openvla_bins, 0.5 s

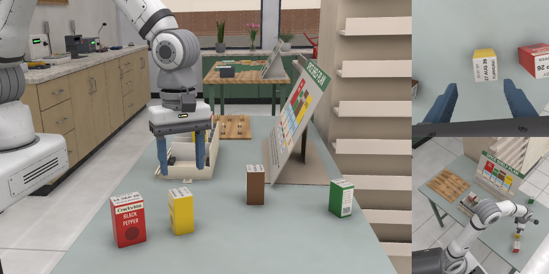R -47 56 771, 3 95 30, -94 13 -32, 62. Base. Camera 418, -2 -95 -30

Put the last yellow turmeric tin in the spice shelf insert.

127 142 122 129 125 127 144 128 128 128
